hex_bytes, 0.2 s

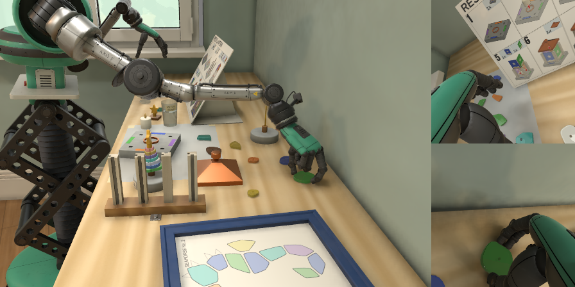R 233 454 856, 0 100 0, 75 0 -66, 44, tips 15 17 124, 24 76 125, 6 77 125, -10 40 61, -21 40 55. L -272 278 1595, -5 100 -2, -94 -5 -35, 96, tips 15 12 123, 21 -106 124, 4 -106 125, -13 -107 122, -28 -104 102. Base. Camera 1268, 0 40 92, 100 0 0

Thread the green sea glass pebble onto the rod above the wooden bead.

8007FF7D8800800800B1080080080080080080080080080080180B7F4800800800800800800800800800000800800800800800800800800800800800800800800800800800800
